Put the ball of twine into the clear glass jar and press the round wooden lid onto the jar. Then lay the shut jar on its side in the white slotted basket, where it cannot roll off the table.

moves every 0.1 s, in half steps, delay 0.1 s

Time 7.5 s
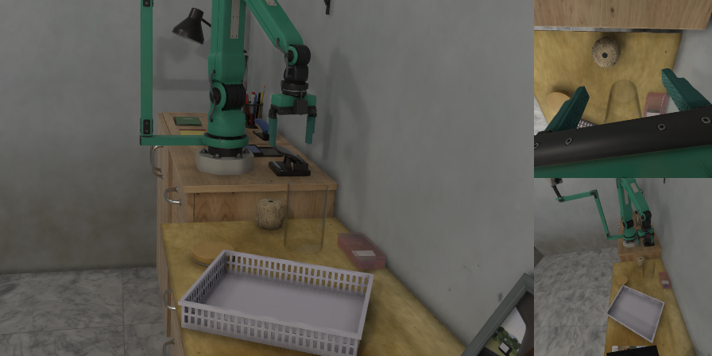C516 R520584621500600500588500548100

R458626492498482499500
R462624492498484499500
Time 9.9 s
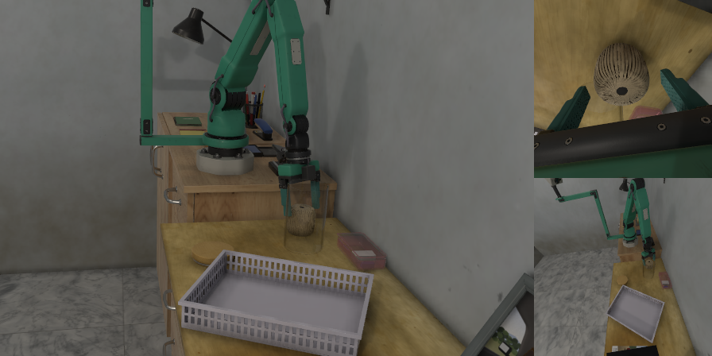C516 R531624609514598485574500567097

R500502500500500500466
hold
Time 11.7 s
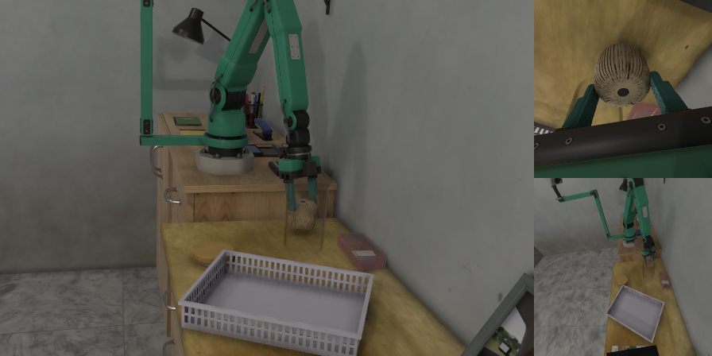C516 R531618609514598485574500567069

R500366500
R501360498
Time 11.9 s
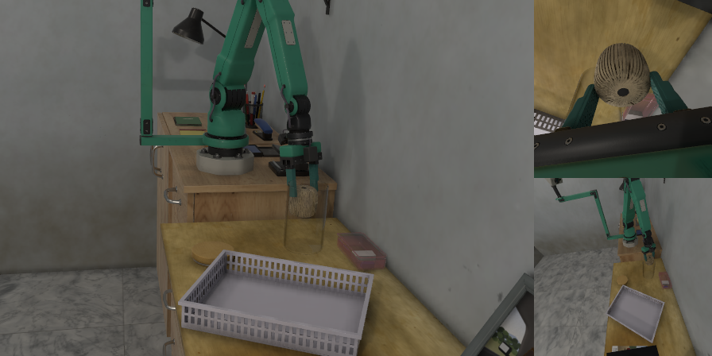C516 R531608609514598485574500567069

R500358496
R501362487500502500500
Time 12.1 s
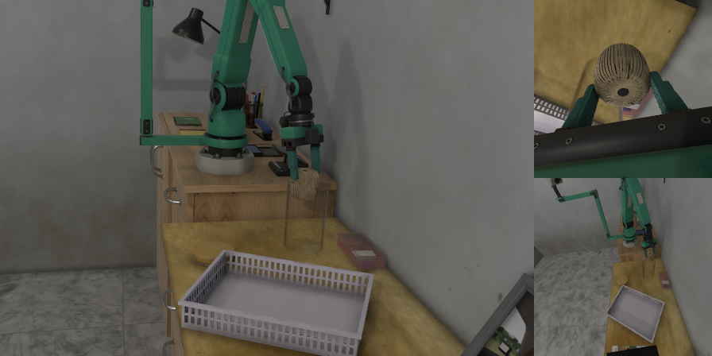C516 R531596609514598485574500567069

R500378461500508500500
R501404432500514500500
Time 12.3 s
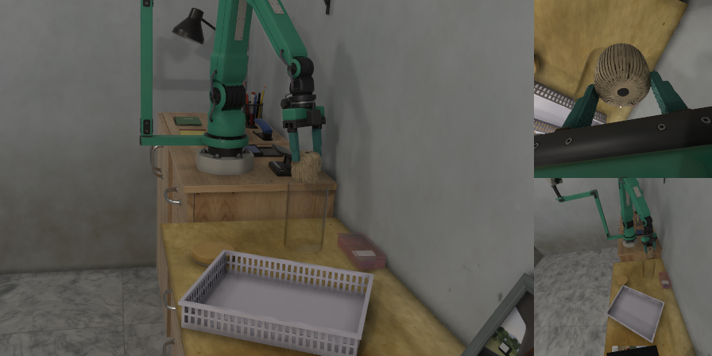C516 R531584608514598485574500567069

R500442401500520500500
R499478386500522500500
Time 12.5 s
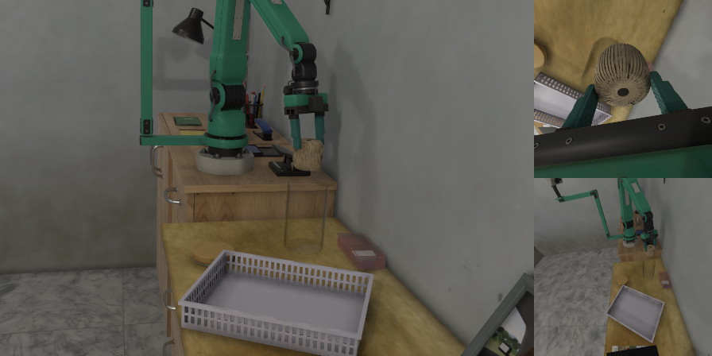C516 R532576602513598484577500563069

R497506396500518500500
R497518419500514500500
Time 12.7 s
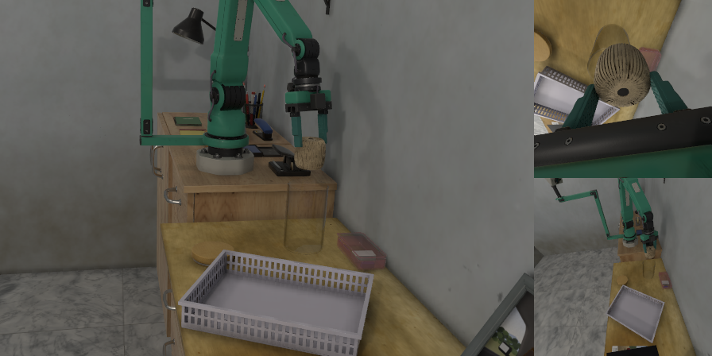C516 R532575592512598484581500558069

R497516452
R497508475
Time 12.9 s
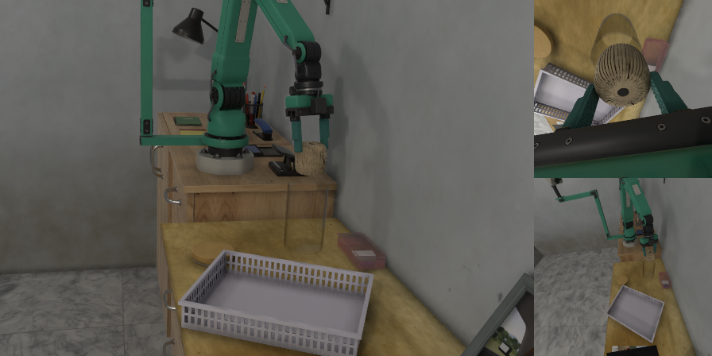C516 R532576586511598483583500555069

R499502491
hold
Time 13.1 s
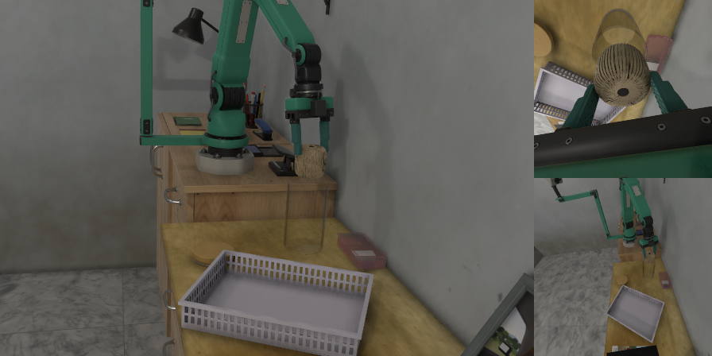C516 R531577584511598483584500554069

hold
R499524502
R499548502
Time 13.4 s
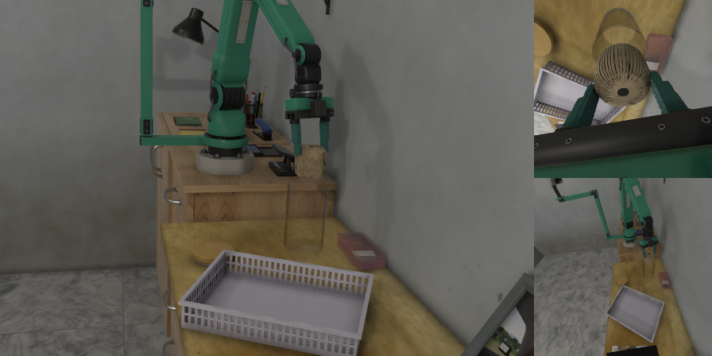C516 R531577584511598483584500554069

R499570504
R499576504
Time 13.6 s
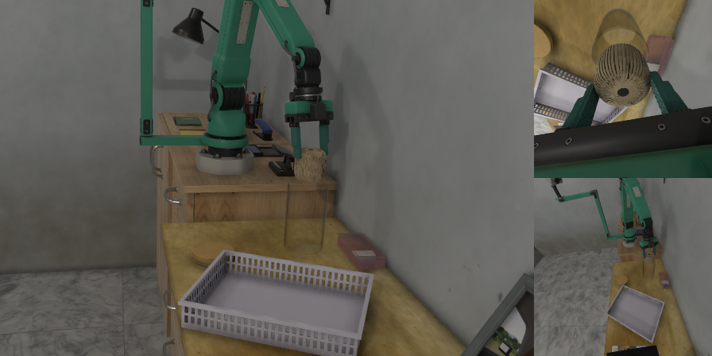C516 R531581584511598483584500554069

R497572503
R497562501498500499516
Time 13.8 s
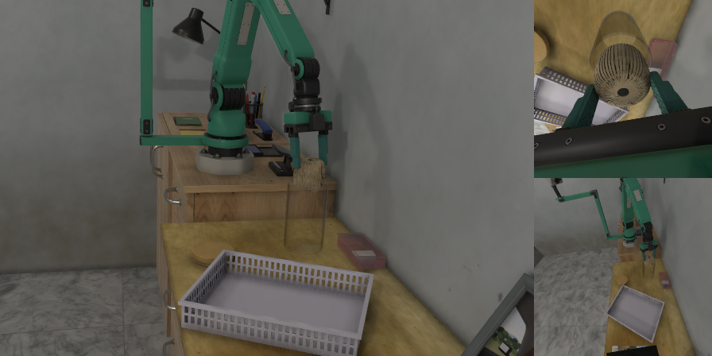C516 R531587584511598483584500554069

R497540501
hold
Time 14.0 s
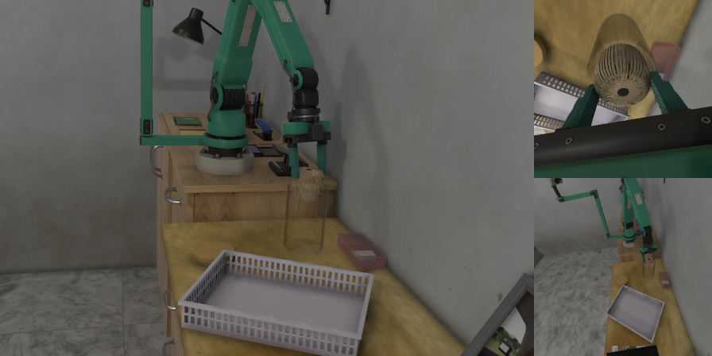C516 R531593585511598483584500554075

hold
hold
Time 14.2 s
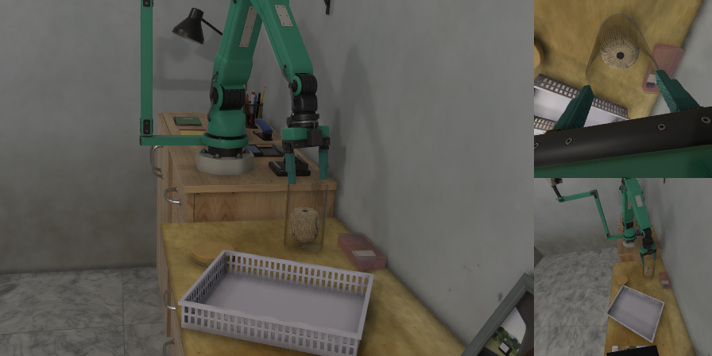C516 R531595585511598482584500554085

hold
hold
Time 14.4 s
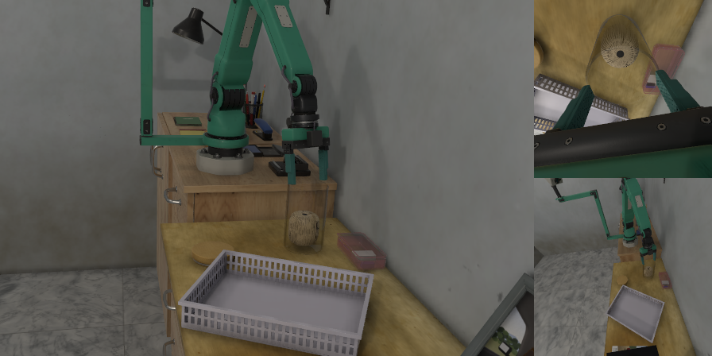C516 R531595585511598482584500554085

hold
hold
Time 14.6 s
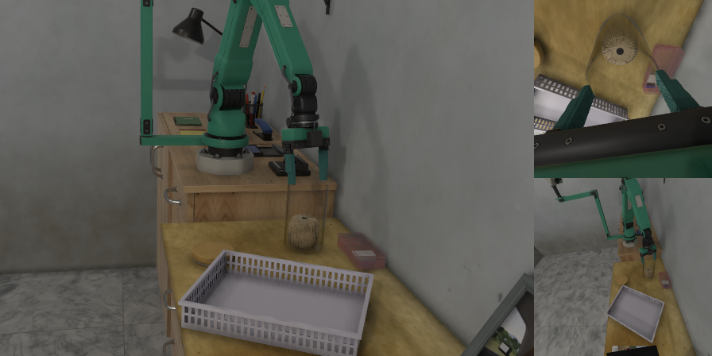C516 R531595585511598482584500554085

hold
hold
